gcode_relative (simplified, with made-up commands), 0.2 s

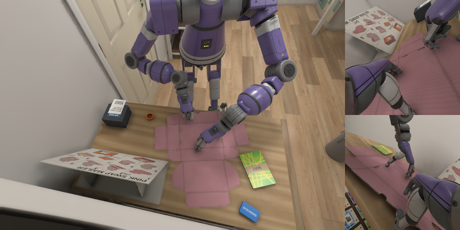R 328 -109 21, 18 3 -98, 97 18 18, 27, tips 17 16 109, 17 73 108, 6 44 74, -10 40 66. L 470 -26 14, 2 0 -100, -36 93 0, 96, tips 15 11 123, 21 -105 124, 2 -115 124, -13 -107 122. Base. Camera 813 -127 828, -53 -8 -84, 1 99 -10

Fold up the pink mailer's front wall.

T1 G91 G1 X5.5 Y0.3 Z9.7 A0.0 B0.0 C0.0 S12.1
T1 M100 (thumb) -0.9 0.8 -1.0
T2 G91 G1 X-0.3 Y0.8 Z0.3 A0.0 B0.0 C0.0 S91.0
T2 M100 (middle) 0.0 3.9 0.2
